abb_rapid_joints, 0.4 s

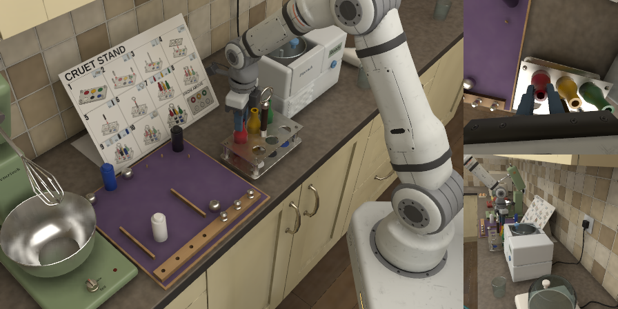R joints 45 30 106 1 44 -23, 426 -363 124, 0 0 -100, -37 -93 -1, 20. Torso joints 580. Base. Camera 449 650 1011, 0 -71 -70, -100 -1 1
MoveAbsJ [44.9,29.7,106.1,0.5,44.2,-23.3], vmax, fine, tool0;
g_MoveTo 20.4;
Set_torso [580.0];
Set_base [0.0,0.0,0.0];

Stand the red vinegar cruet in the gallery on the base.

g_MoveTo 32.5;
Set_base [0.1,0.0,0.0];
